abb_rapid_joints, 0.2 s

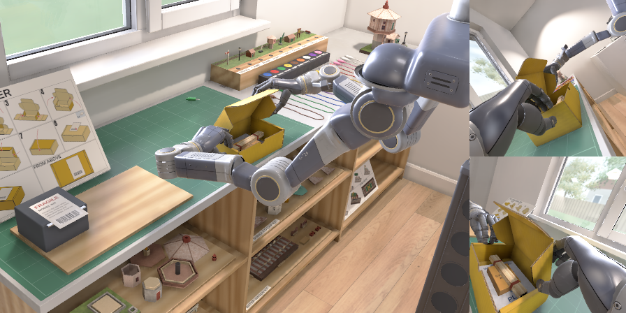R joints 25 27 -10 73 75 -68 -56, 595 -157 872, 28 59 -76, 69 42 58, 45, tips 15 18 124, 21 80 125, 4 76 125, -12 75 122, -27 77 109. L joints 13 43 -7 32 89 -94 -106, 558 66 824, 5 -74 -67, -3 67 -75, 16, tips 15 -31 125, 21 -62 125, 3 -64 126, -12 -63 121, -28 -65 109. Torso joints 547. Base. Camera -250 1116 1572, 51 -70 -50, -78 -62 6
T_ROB_R: MoveAbsJ [24.8,26.9,-10.1,72.6,74.6,-67.6,-55.8], vmax, fine, tool0;
T_ROB_R: g_MoveTo 44.9;
T_ROB_R: Set_thumb [14.8,18.1,124.4];
T_ROB_R: Set_index [21.1,79.8,125.4];
T_ROB_R: Set_middle [4.2,76.2,125.2];
T_ROB_R: Set_ring [-12.5,75.3,121.9];
T_ROB_R: Set_little [-27.1,76.8,109.4];
T_ROB_L: MoveAbsJ [12.6,43.2,-7.3,32.2,89.2,-93.6,-105.8], vmax, fine, tool0;
T_ROB_L: g_MoveTo 16.5;
T_ROB_L: Set_thumb [14.6,-31.5,124.6];
T_ROB_L: Set_index [20.7,-61.7,125.2];
T_ROB_L: Set_middle [3.3,-64.1,126.1];
T_ROB_L: Set_ring [-12.5,-62.7,121.4];
T_ROB_L: Set_little [-27.7,-64.7,109.3];
Set_torso [546.9];
Set_base [0.0,0.0,0.0];

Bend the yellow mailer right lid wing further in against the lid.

T_ROB_R: MoveAbsJ [24.7,27.3,-10.3,72.0,74.2,-67.8,-55.6], vmax, fine, tool0;
T_ROB_R: g_MoveTo 31.5;
T_ROB_R: Set_thumb [15.7,27.1,122.9];
T_ROB_R: Set_index [21.1,75.1,124.8];
T_ROB_R: Set_middle [4.2,74.1,124.7];
T_ROB_R: Set_ring [-12.5,73.1,121.9];
T_ROB_R: Set_little [-27.2,74.9,109.4];
T_ROB_L: MoveAbsJ [12.3,43.6,-7.5,30.0,88.4,-92.7,-106.8], vmax, fine, tool0;
T_ROB_L: g_MoveTo 1.5;
T_ROB_L: Set_thumb [14.7,-31.4,124.6];
T_ROB_L: Set_index [20.4,-57.5,123.8];
T_ROB_L: Set_middle [4.1,-51.3,121.5];
T_ROB_L: Set_ring [-12.5,-62.7,121.5];
T_ROB_L: Set_little [-27.7,-64.6,109.3];
